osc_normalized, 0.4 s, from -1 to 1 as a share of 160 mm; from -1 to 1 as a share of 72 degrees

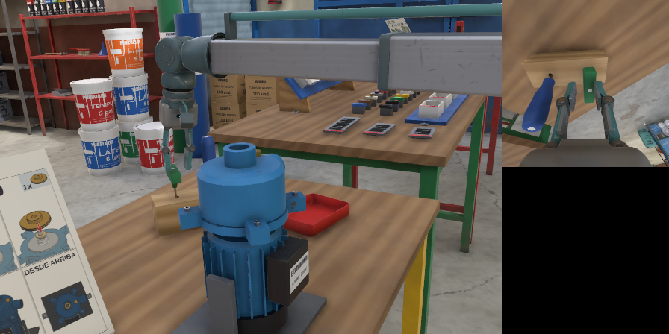R 1129 -64 152, 13 1 -99, 62 78 9, 30. Base. Camera 490 680 451, 50 -81 -31, -86 -51 -5

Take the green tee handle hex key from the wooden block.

[0.000, 0.000, 0.000, 0.000, 0.000, 0.000, 0.60, 0.000, 0.000, 0.000]
